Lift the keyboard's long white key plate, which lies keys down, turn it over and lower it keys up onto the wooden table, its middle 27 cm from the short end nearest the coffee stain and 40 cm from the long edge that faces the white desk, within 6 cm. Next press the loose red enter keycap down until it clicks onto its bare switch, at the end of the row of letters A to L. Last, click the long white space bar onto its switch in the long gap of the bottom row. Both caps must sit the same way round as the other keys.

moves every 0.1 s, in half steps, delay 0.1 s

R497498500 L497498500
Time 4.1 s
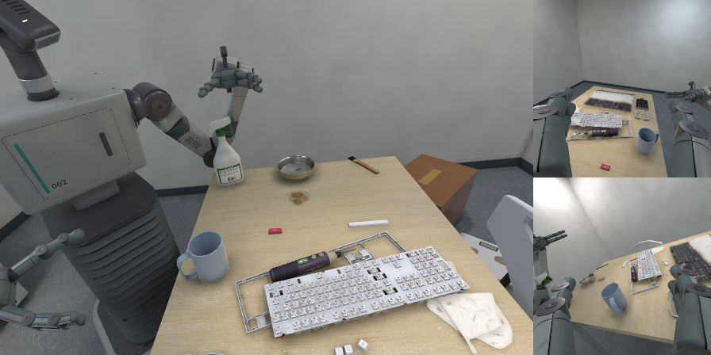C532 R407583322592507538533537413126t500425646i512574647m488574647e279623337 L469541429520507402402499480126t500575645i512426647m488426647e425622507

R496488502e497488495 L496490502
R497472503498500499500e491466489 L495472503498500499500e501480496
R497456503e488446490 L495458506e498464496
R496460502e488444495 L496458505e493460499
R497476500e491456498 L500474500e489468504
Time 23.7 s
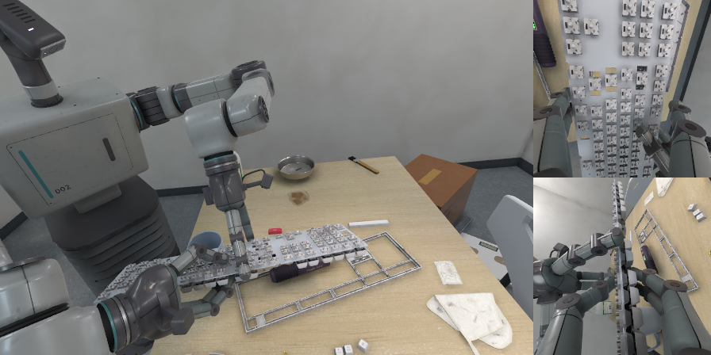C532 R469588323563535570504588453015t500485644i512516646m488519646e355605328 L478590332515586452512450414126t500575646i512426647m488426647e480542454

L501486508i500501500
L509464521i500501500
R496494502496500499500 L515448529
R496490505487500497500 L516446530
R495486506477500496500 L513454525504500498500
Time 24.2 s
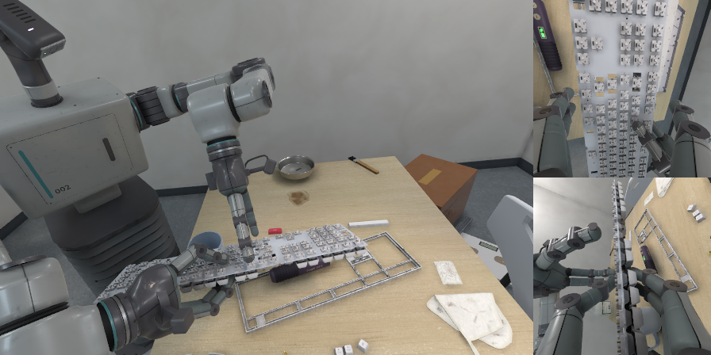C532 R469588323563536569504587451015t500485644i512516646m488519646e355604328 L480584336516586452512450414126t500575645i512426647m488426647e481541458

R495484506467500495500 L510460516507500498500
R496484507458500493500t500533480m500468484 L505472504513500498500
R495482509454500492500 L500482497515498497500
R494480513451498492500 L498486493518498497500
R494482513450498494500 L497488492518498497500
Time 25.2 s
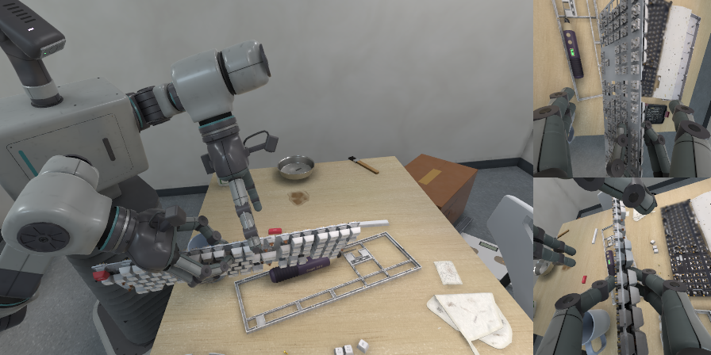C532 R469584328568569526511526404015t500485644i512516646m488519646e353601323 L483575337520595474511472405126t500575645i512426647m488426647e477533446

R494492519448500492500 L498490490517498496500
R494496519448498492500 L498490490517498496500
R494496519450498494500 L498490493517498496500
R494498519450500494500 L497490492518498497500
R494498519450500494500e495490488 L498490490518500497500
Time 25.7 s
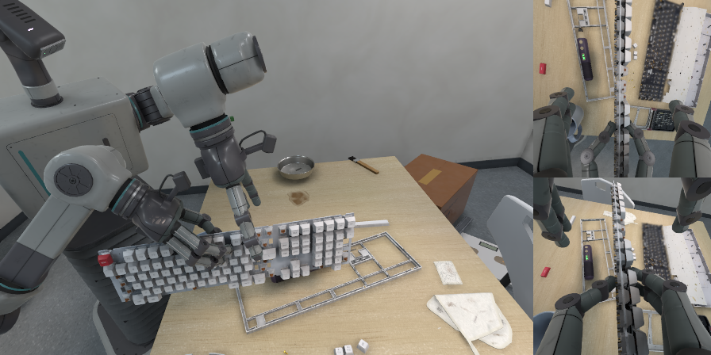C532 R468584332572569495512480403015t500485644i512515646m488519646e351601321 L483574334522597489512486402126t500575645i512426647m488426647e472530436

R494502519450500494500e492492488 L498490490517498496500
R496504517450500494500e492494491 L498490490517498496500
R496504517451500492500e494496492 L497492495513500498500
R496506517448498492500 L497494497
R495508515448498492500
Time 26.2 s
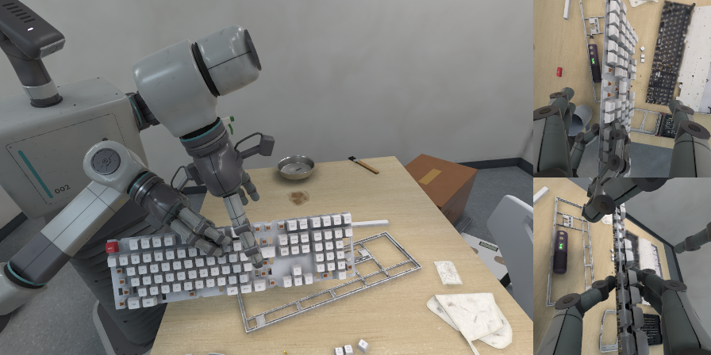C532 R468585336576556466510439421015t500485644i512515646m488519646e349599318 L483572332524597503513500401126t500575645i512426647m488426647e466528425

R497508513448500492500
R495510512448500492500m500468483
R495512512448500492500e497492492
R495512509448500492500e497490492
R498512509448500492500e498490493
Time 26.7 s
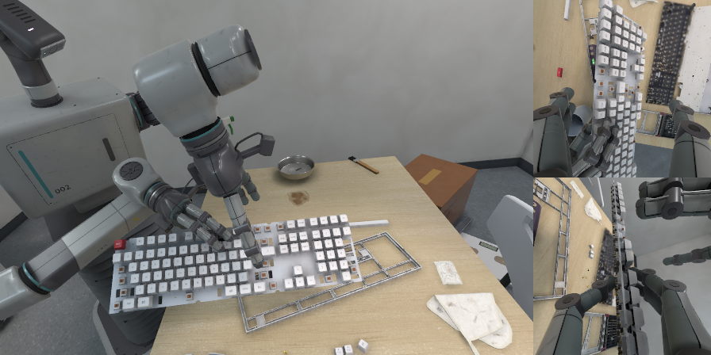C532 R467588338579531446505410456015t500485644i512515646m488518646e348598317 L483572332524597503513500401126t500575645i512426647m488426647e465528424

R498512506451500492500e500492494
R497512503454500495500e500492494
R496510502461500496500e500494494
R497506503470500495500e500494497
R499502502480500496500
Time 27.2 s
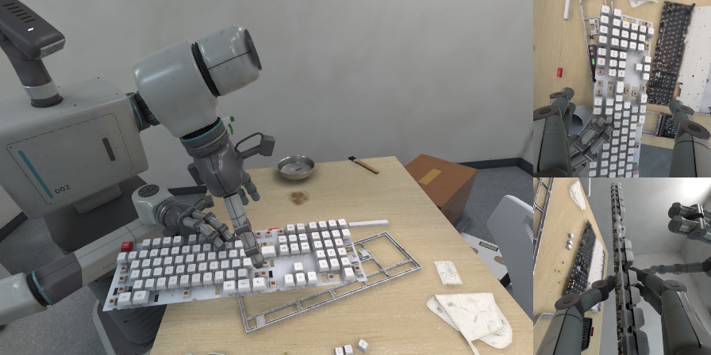C532 R467592339579505439501400494015t500485644i512515646m488518646e348596315 L483572332524597503513500401126t500575645i512426647m488426647e465528424

R499498502
hold
hold
R497494500498500499500
hold
hold
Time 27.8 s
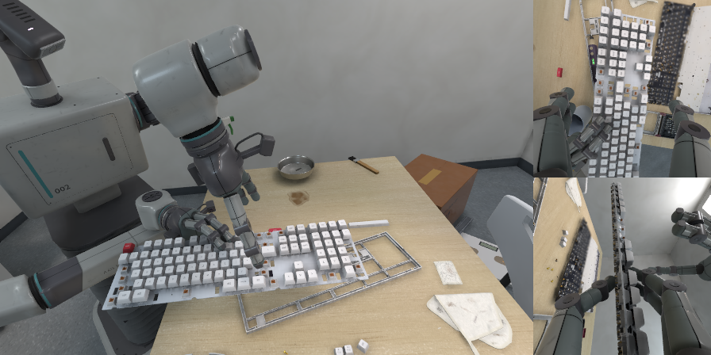C532 R467592339580500439500400500015t500485644i512515646m488518646e348596315 L483572332524597503513500401126t500575645i512426647m488426647e465528425

L486520498506502508500
L476542495513504519500
L474556493513504522500
L478548494510504519500
L483542498508504512500
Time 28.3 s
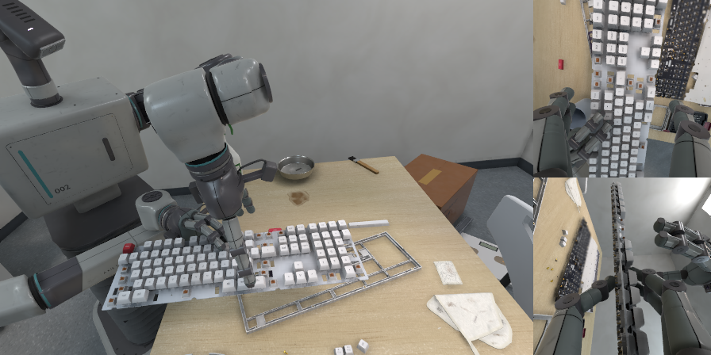C532 R467592339579500439500400500015t500485644i512515646m488518646e348596315 L479581331513599510510508401126t500575645i512426647m488426647e464532420

L487536502505502507500
Rt500533481i500473487m500468482 L493532505
L495530506
L496518505
hold
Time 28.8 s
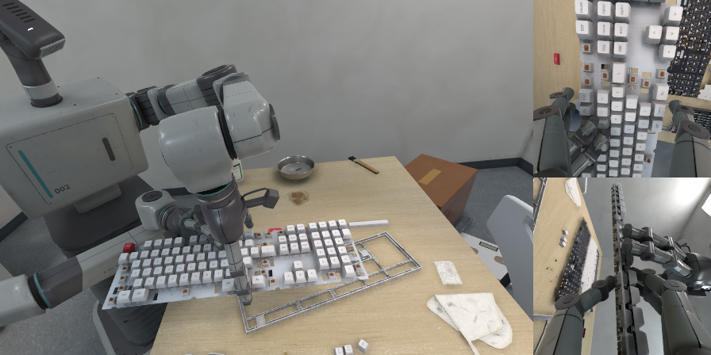C532 R467592339580500439500400500015t500485644i512515646m488518646e348596315 L477591332508599513508512401126t500575645i512426647m488426647e465538419

hold
Lt500496500i500503500m500503500
Lt500491501i500508500m500509500
Lt500487501i500511500m500512500
Lt500489500i500511500m500510500
Lt500499500i500511499m500498499
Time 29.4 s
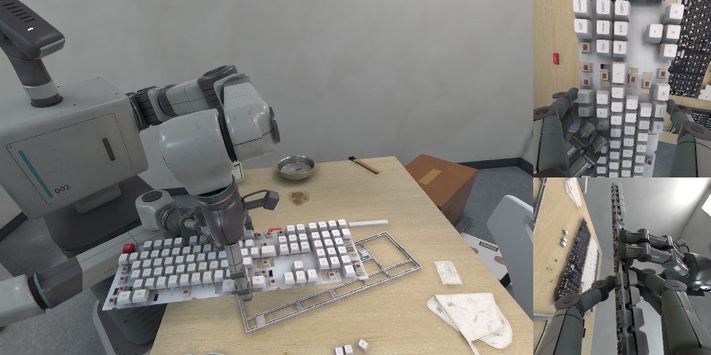C532 R467592339580500439500400500015t500485644i512515646m488518646e348596315 L477591332508599512508512401115t500567646i512436647m488434647e465538419

Lt500497502i500503501m500504501
Li500501501
Lt500491502i500504501m500508501
Li500506501
Lm500506501
Li500506501
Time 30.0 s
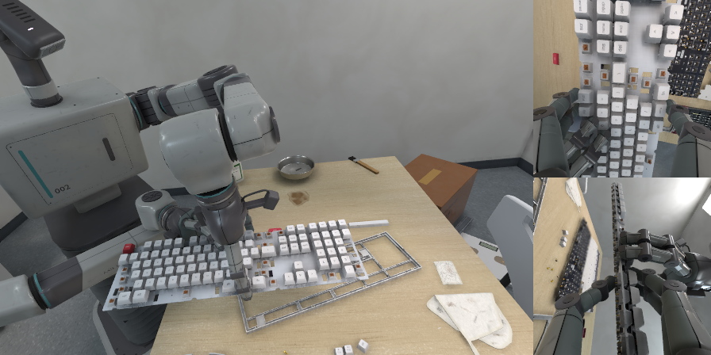C532 R467592339580500439500400500015t500485644i512515646m488518646e348596315 L477591332508599512508512401113t500566646i512437647m488436646e465538419

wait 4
L497498503
hold
hold
R497496500t500518492i500486494m500482492
Rt500501500i500499500m500499500
Rt500499500i500501500m500501500
Rt500499500i500502500m500502500
Rt500500499i500503500m500503500 Lt500490502i500508502m500507502
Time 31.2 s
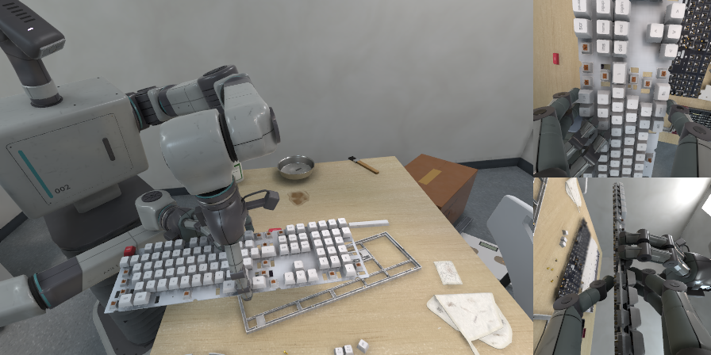C532 R467592339580500439500400500019t500481645i512516646m488519646e348596315 L477591332508599512509512401113t500567646i512437647m488436647e465538419

R497496500500500500500t500499499i500503500m500503500 Lt500488502i500509502m500509502
Rt500493500i500510500m500508500
Rt500487500i500513500m500511500 Lt500486502i500510501m500509501
Rt500487500m500508500
Rt500490500 Lt500485502i500512501m500510501
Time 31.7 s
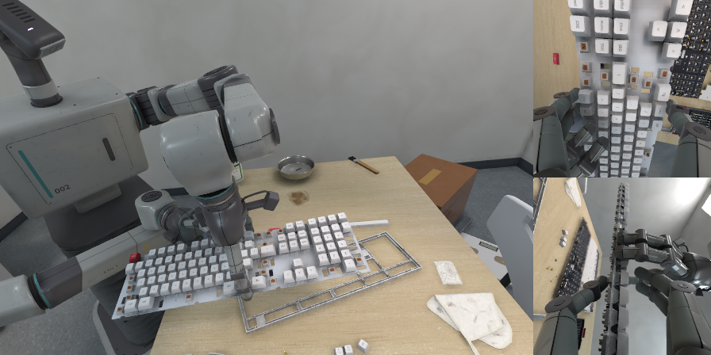C532 R467592339580500439500400500040t500470645i512527646m488528646e348596315 L477591332508599513509512401112t500566646i512438647m488437647e465538419

R499498502t500498500 L497494500t500484502i500514502m500511501
Lt500483502
R486496517t500503500 L498494499496500499500t500482502i500515502m500511501
R465496541t500503500 L501490496491500498500t500481502i500516502m500512501
R449490556503500500500t500503500e498514506 L507488492487500497500t500480502i500517502m500514502
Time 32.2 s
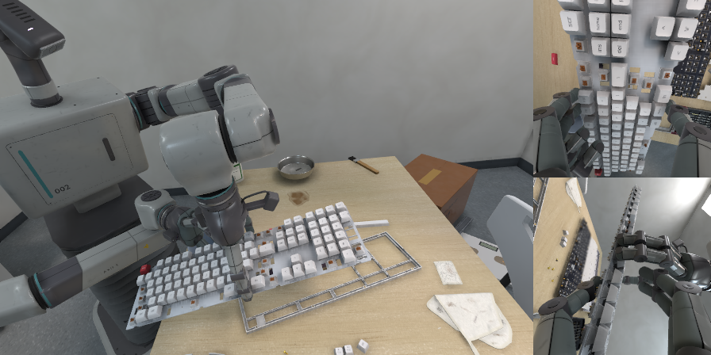C532 R466592341580500439500400500048t500465645i512531646m488531646e348596315 L478591331509599511509510401111t500565646i512438647m488438647e465538419

R447480555507500501500t500503500e499510504 L509490492487500497500
R452462540516500500500t500503500e499506502 L518496494488500495500t500478502i500519502m500515502
R459446520524500503500t500501500e499504502 L528502501491500498500
R465434504530500502500e497500497 L539508510t500476502i500520502m500516502
R467432492534500503500e497498497 L545514518
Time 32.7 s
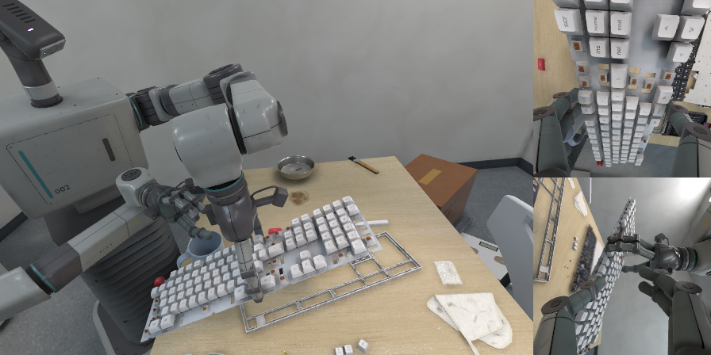C532 R454584351580509440501401487045t500468645i512531646m488531646e347599316 L483591330512599502509501400110t500565646i512438647m488438647e468538423

R470438479534502503500e491500495 L546514532t500474502i500522502m500518502
R473446464534502503500e482500490 L542514550
R476460445534500503500e470502482 L535510570498502499500t500472502i500524502m500520502
R479470426533500502500e456504475 L529508592e536500584
R483480413533500502500e449504474 L526506605500502500500t500470502i500525502m500521502e535498597
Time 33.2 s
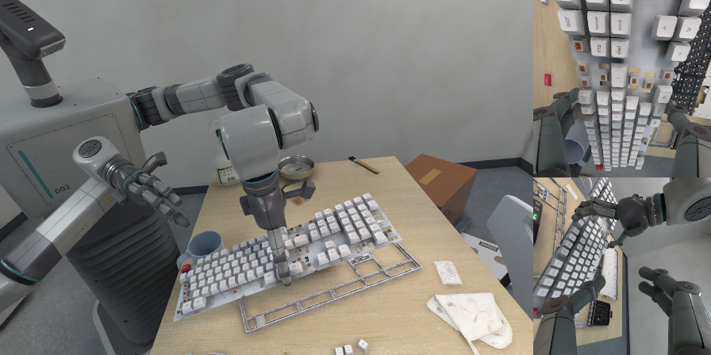C532 R448572342579529446504410458045t500468645i512531646m488531646e344598314 L494596341512599501508500400110t500565646i512438647m488438647e474541433

R483482403533500502500e444500473 L524504613
R483488401531500503500e446500474 L521506613502504501500t500468502i500526502m500522502
R484488399530502502500e450498478 L521506613t500466501i500527502m500523502
R484488396533502502500e455496482 L522508615502504501500
R484488399533500502500e460492482 L525508612t500464501i500528502m500524502
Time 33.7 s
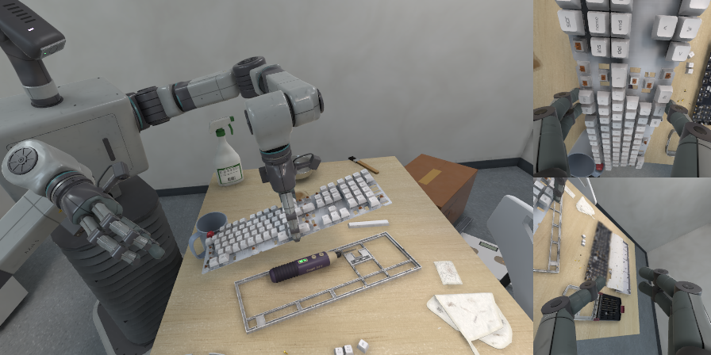C532 R444570317578545456506425434045t500468645i512531646m488531646e331599308 L501599370512599500506500400110t500565646i512438647m488439647e481541461

R486490422526500501500 L526512610502504501500i500529501m500525501
R492494461 L526516605t500463500i500530501
L529520604t500462500i500531501m500526501
L530524600500502500500t500461500i500532501m500527501
L533530600500504500500t500460500i500533501m500528501
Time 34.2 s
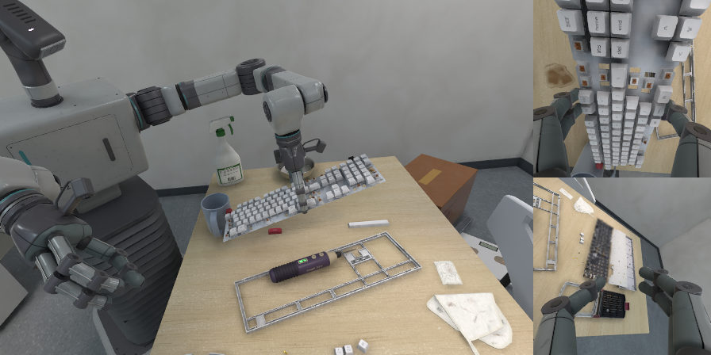C532 R443569304578551463506436424045t500468645i512531646m488531646e325597305 L509605397512599500504500400110t500565646i512438647m488439647e479546487

L532532594t500459499m500529501
R496498499 L533536590502502501500t500458499i500534501
L536538587502502501500
L537542588500502500500t500456499i500536501m500531501
L536540584500502500500
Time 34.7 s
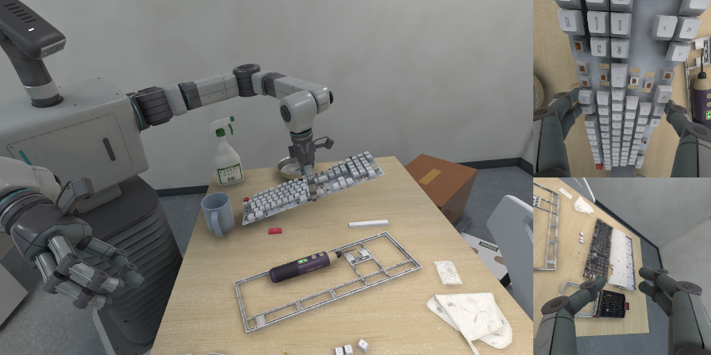C532 R443569304578551463506436424045t500468645i512531646m488531646e324597305 L518616421511599500501500400109t500565646i512438647m488439647e473552506

L531544574501502498500t500454498i500538500m500532501
L524546555t500453497m500533500
L512550535
L505552515
L499542504
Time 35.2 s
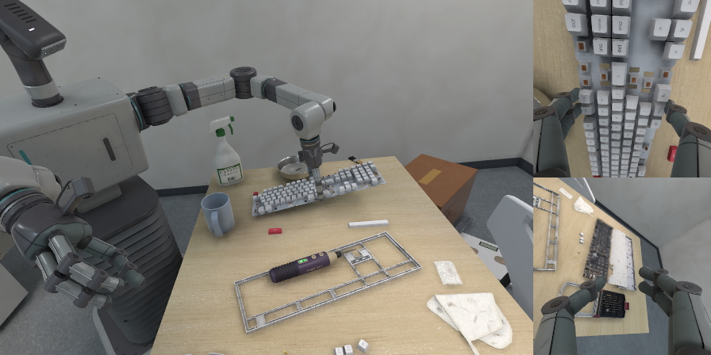C532 R443569304578551463506436424045t500468645i512531646m488531646e324597305 L525629436512599500500500400109t500565646i512438647m488438646e468556515

hold
hold
hold
L497494500
hold
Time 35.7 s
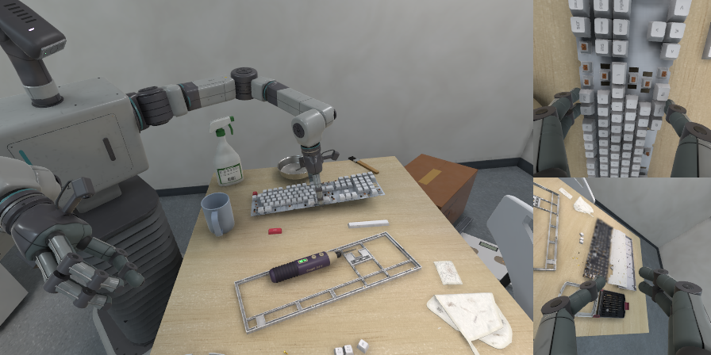C532 R443569304578551463506435424045t500468645i512531646m488531646e324597305 L525633436511599501500501400109t500564646i512438647m488438646e468557514

hold
R498498499 L497494497
R498498499 L497492497
hold
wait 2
L500510500500502506500e512494484
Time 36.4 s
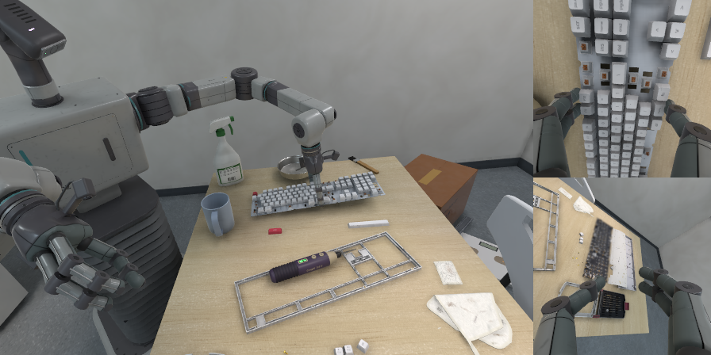C532 R443569304578551463506435424045t500468645i512531646m488531646e324597305 L525633435511599501500501400109t500564646i512438647m488438646e469557514

L501524498501502514500
L501526498502500513500
L498520499502500507500
L497508500
hold
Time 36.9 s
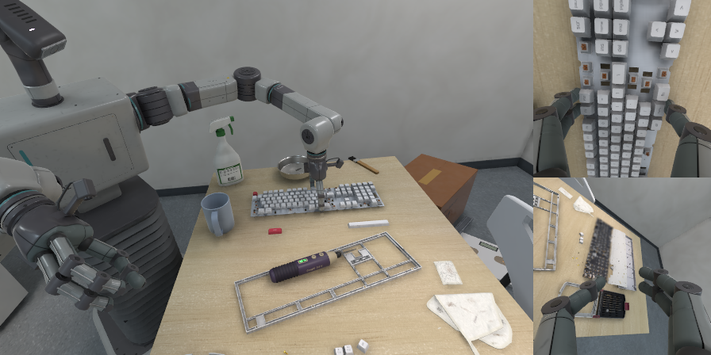C532 R443569304578551463506436424045t500468645i512531646m488531646e325598305 L526639435502600502499502400109t500564646i512438647m488438646e471556509

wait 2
Lt500456499i500533501m500528502
Lt500466501i500525502m500523503
Lt500480504i500510503m500513505
Lt500501502i500502502m500499503
Lt500511500i500490500m500494501
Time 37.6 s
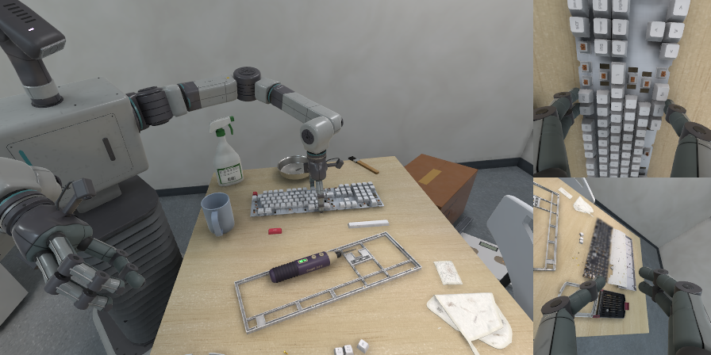C532 R443569304578551463506436424045t500468645i512531646m488531646e325598305 L525639435502600502499502400111t500564647i512436647m488436647e471556509

Lt500510499m500494500
Li500492498m500492498
Lt500503499i500497499
Lt500501499
R495498506502498501500t500497500i500503500m500503500 Lm500498500
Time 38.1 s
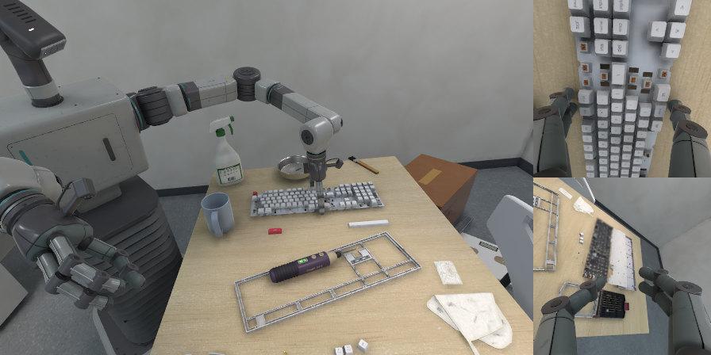C532 R443569304578551463506435424045t500468645i512531646m488531646e325598305 L526639435503600502499502400126t500575646i512427647m488427647e471556509

R496506539503488508500t500491500i500509500m500509500
R498516575507478517500t500486500i500514500m500514500
R500520598507472522500t500483500i500517500m500517500
R498520599507470522500t500482500i500518500m500518500
R498520599507470522500t500482500i500518500m500518500e535490509
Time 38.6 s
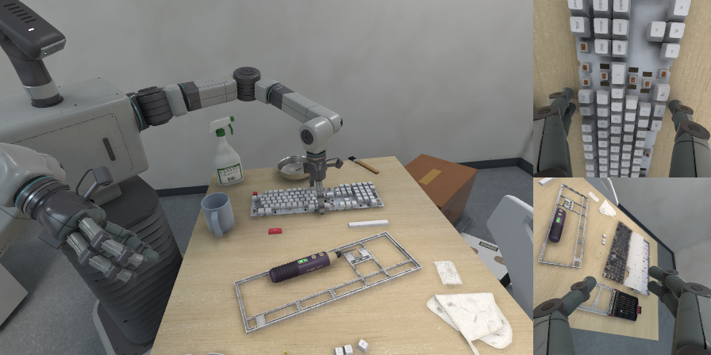C532 R443573319576561477525441424077t500452646i512547647m488546647e328597306 L526639435503600502499502400126t500575645i512426646m488426647e471556509

R496522600509470523500t500483500i500518500m500518500e536490510
R497520598509470521500t500486500i500514500m500514500e542492513
R498522599509470521500e547496517
R500522598509470523500
R500518601509470523500
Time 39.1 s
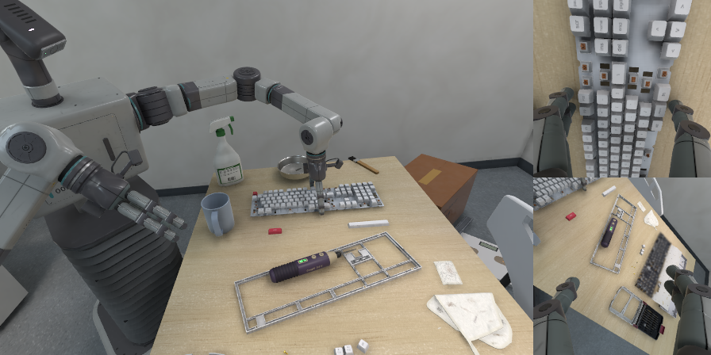C532 R443579345565576501555453430121t500430646i512569647m488569647e338596309 L525639435503600502499502400126t500575645i512426646m488426647e471557509

R498520599509470521500
R500522598509472521500
R498522597509472521500
R500520598507470522500e547478525
R500520598507470522500e545466518
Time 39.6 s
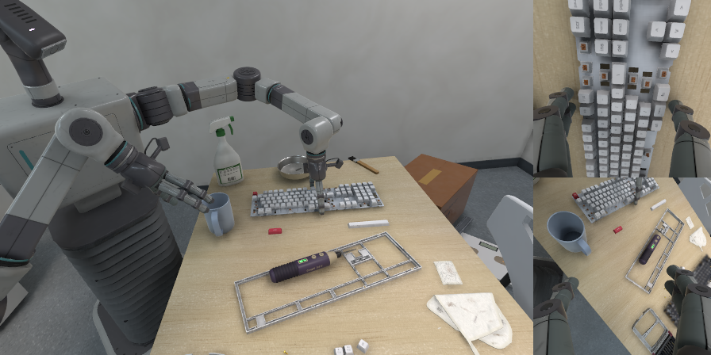C532 R443586372546586521578471445122t500429646i512569647m488569647e351594316 L526639435503600502499502400126t500575645i512426646m488426647e471556509

R500520598509470521500e547472528
R500524598510472522500
R500522601510472522500
R501526594507474519500
R500532585507476517500
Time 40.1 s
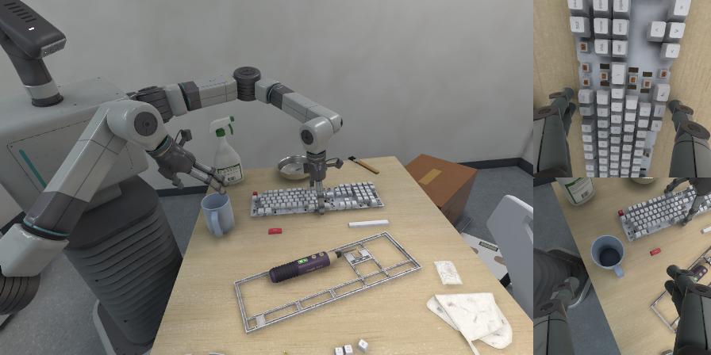C532 R443592397521591537594492466122t500429646i512569647m488569647e364589325 L526639435503600502499502400126t500575645i512426646m488426647e471556509

R499544568504484511500
R498554554503490505500
R497562540
R497560531
R497542519500500500500
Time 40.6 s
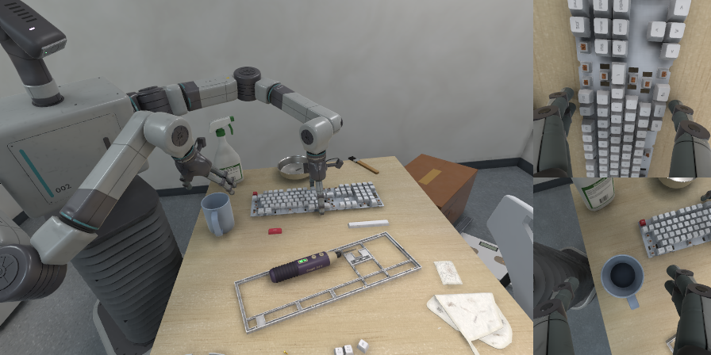C532 R444606412510591541597500477122t500429646i512569647m488569647e369593335 L526639435503600502499502400126t500575645i512426646m488426647e471556509

hold
hold
hold
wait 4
R498518499t500506500i500495500m500495500
R500542497t500510500i500490500m500490500
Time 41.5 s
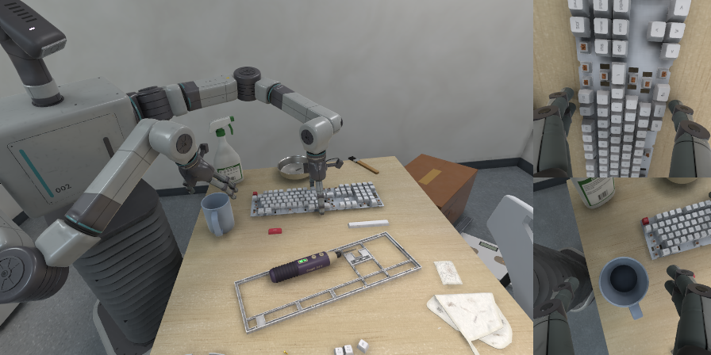C532 R444610414510591541597500477122t500429646i512569647m488569647e368595336 L526639435503600502499502400126t500575645i512426646m488426647e471556509

R501556496t500505501i500497501m500497501
R500554497503500500500t500498500i500501500m500500499
R500544497t500500499i500497499m500497499
R497534500i500498499m500497499
R497518500t500504499i500497499m500497500
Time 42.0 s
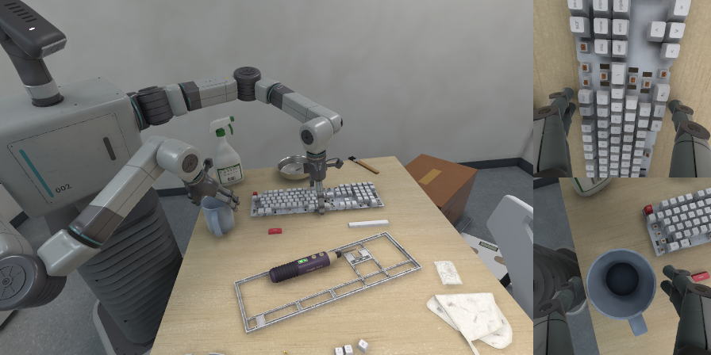C532 R444622413510590542597500476110t500435646i512563647m488562647e364600335 L526639435503600502499502400126t500575645i512426646m488426647e471556509

Rt500505501i500497501m500496501
Rt500514502i500489501m500488501
Rt500503500i500496500m500497500
Rt500500499i500497499m500497499
Rt500498499i500497499m500497499
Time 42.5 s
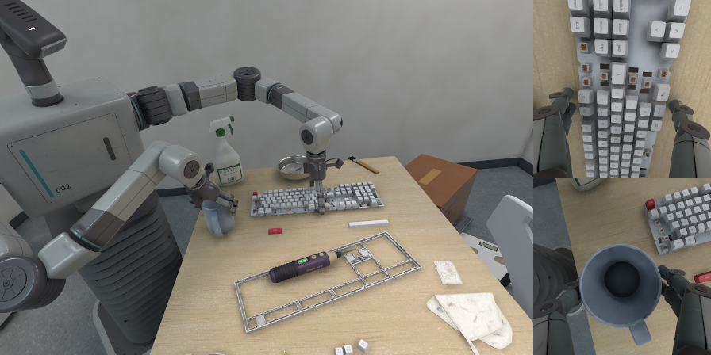C532 R444625413510590542597500476090t500446647i512554647m488553647e364602335 L526639435503600502499502400126t500575645i512426646m488426647e471556509

Rt500501500
Rt500504500i500495500m500495500
Rt500505500i500495500m500494500
Ri500495500m500494500
Rt500504500i500495500m500495500
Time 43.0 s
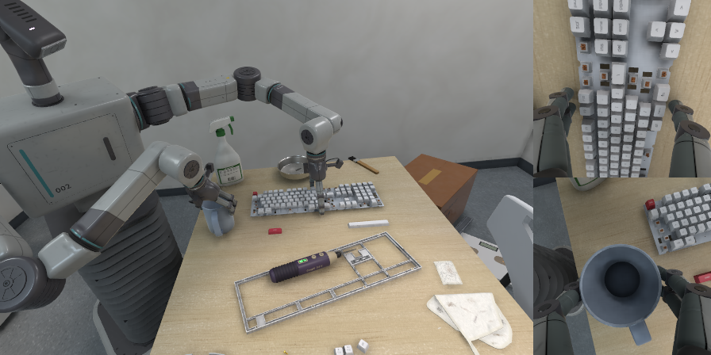C532 R444625413510590542597500476083t500447646i512549646m488547646e364602335 L526639435503600502499502400126t500575645i512426646m488426647e471556509

Rt500501500i500495500m500499500
Rt500499500i500495500
Rt500507500m500495500
Rt500517500i500490500m500488500
Rt500526498i500484499m500482499
Ri500482498m500481498
Rt500525497i500480498m500479498
Rt500524497
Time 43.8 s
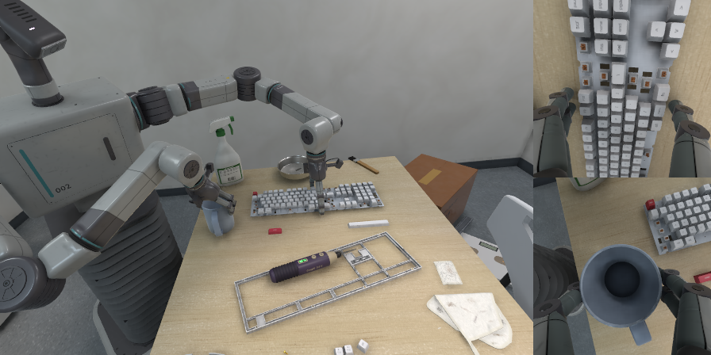C532 R444625413510590542597500476077t500451646i512545647m488545646e364602335 L526639435503600502499502400126t500575645i512426646m488426647e471556509

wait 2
R498478499
R498460493500504500500
R497458479500516500500
R495472464500528500500
R495486448500538500500
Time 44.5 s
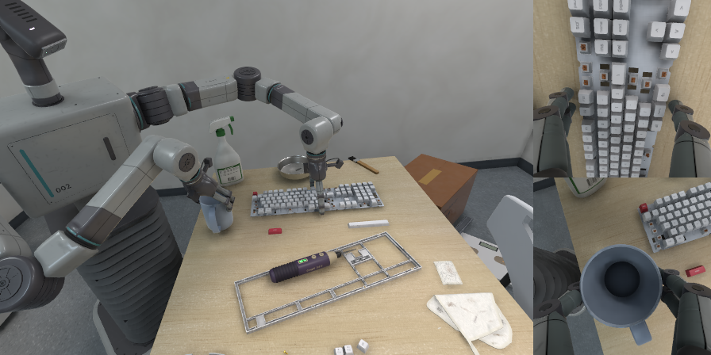C532 R445619410513590541595500469077t500451645i512545647m488545646e364600334 L526639435503600502499502400126t500575645i512426646m488426647e471556509

R495494442500542500500
R494498439500544500500e467510468
R494496439500544500500
R496496438498546499500
R497496439498546499500
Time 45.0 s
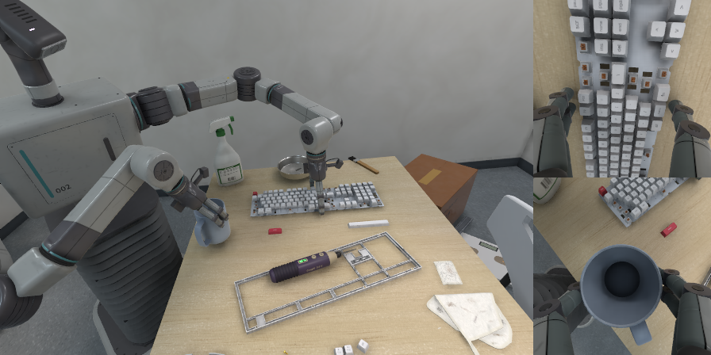C532 R444618395527590533577500436077t500451645i512545647m488545646e356603327 L526639435503600502499502400126t500575645i512426646m488426647e471556509

R496496438500546500500
R494496439500546500500
R494498439500546500500
R496498441500546500500
R496500444500542500500
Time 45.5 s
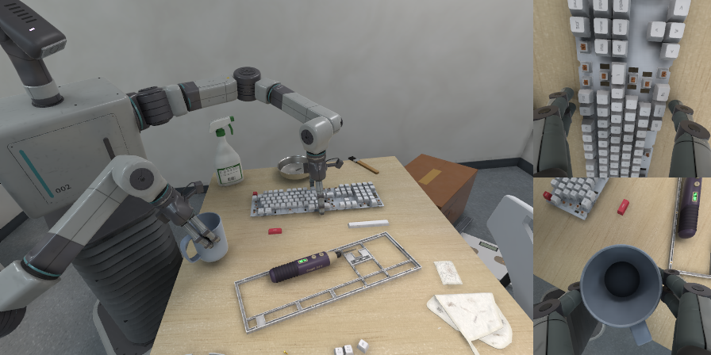C532 R444618379538590520545500411077t500451645i512545647m488545646e348606323 L526639435503600502499502400126t500575645i512426646m488426647e471556509

R498504451498538499500
R498514469498524499500
R496526486500512500500
R497528495e489504498
R498520499
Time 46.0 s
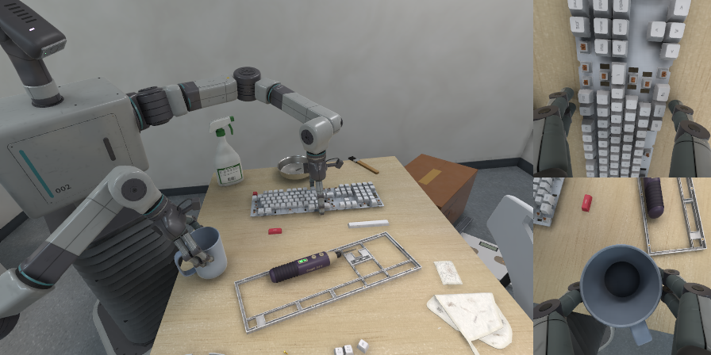C532 R444623370542590510523500403077t500451645i512545647m488545646e343609322 L526639435503600502499502400126t500575645i512426646m488426647e471556509

R497508500
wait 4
Rt500518499i500485499m500484499
Rt500506500i500495500m500495500
Rt500499500i500501500m500501500
Rt500499500i500501500m500501500
Rt500499500i500502500m500502500
Rt500499500i500502500m500502500
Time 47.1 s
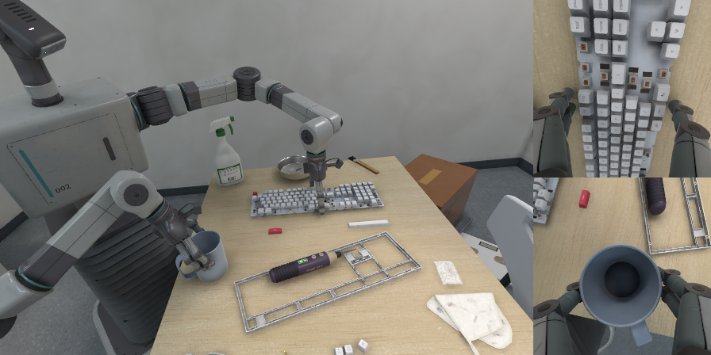C532 R444625370542590510523500403081t500448645i512547647m488547646e342609322 L526639435503600502499502400126t500575645i512426646m488426647e471556509

Rt500495500i500506500m500506500
Rt500490500i500511500m500511500
Rt500489500i500513500m500513500
Rt500493500
hold
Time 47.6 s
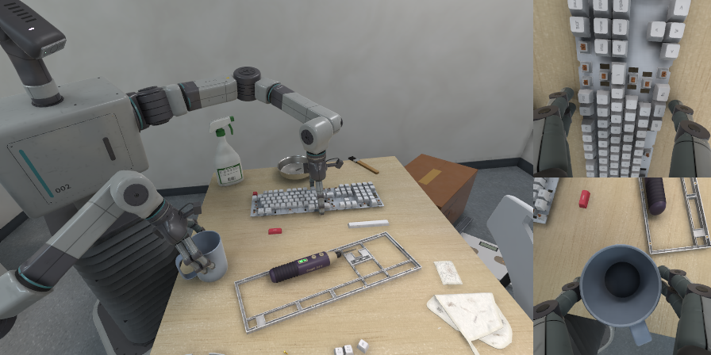C532 R444625370542590510523500403101t500439645i512557647m488557647e342609322 L526639435503600502499502400126t500575645i512426646m488426647e471556509

hold
hold
hold
hold
hold
R497468500 L496462499
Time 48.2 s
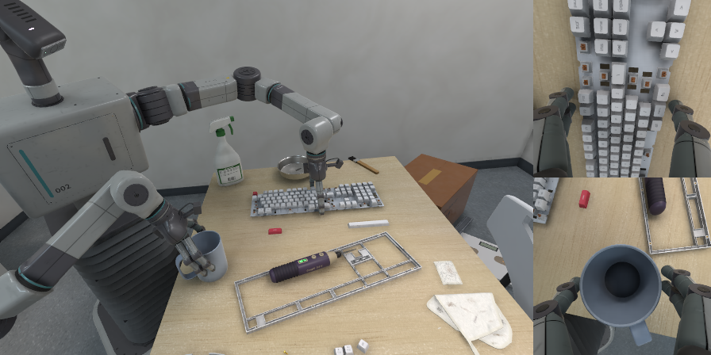C532 R444625370542590510523500403108t500437645i512562647m488562647e342610322 L526639435503600502499502400126t500575645i512426646m488426647e471556509

R497440500 L493432496t500497500i500503500m500503500
R494422495 L481432486498500496500t500491500i500509500m500509500
R488430487500500497500 L464462474499500492500t500488500i500512500m500511500
R478440465501500496500 L452486464501500490500t500489500i500511500m500511500
R468452446501500493500 L447496457499500489500t500492500i500511500m500510500
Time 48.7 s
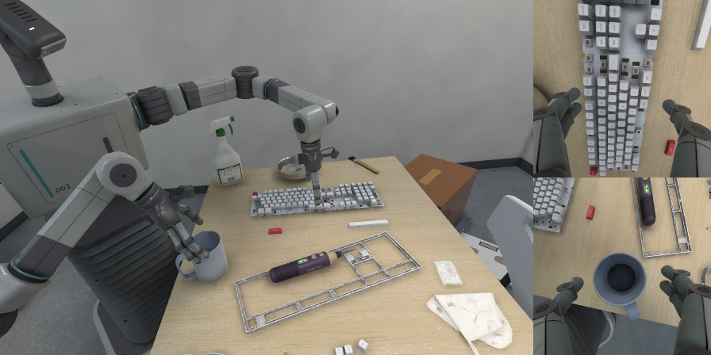C532 R443611368543590510523500403108t500437645i512562647m488562647e345606321 L521629432506600501499501400111t500564646i512437647m488436647e470555511

R458460429502500491500e445494460 L444502454499500489500t500494500i500511500m500510500
R454466425504500490500 L446502458499500489500t500495500i500511500m500510500
R451468423504500490500 L448504460t500494500i500511500m500510500
R451468423502500489500 L448504460t500493500i500511495m500510498
R452470421502500489500 L449502458t500492500i500512491m500511494
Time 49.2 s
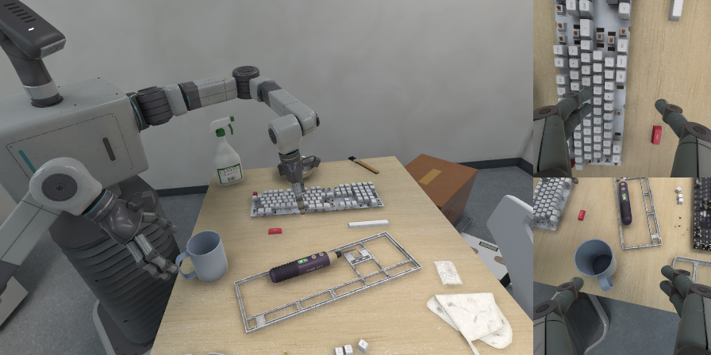C532 R431601348551585512523500403108t500437645i512562647m488562647e327605311 L507630420514599501499501400082t500553646i512455646m488453647e472555508

R452468421502500489500 L450502460499500504500t500492500i500512485m500512488
R450468420502500489500 L452502461499500507500t500492496i500511488m500512486e517492465
R452468421502500489500 L453502462499500510500t500491493i500510493m500511490e517492462
R450468420504500490500 L452502461499502510500t500491490i500510498m500510495e517494462
R454470425504500490500 L452504461499500513500t500489487i500511499m500509498
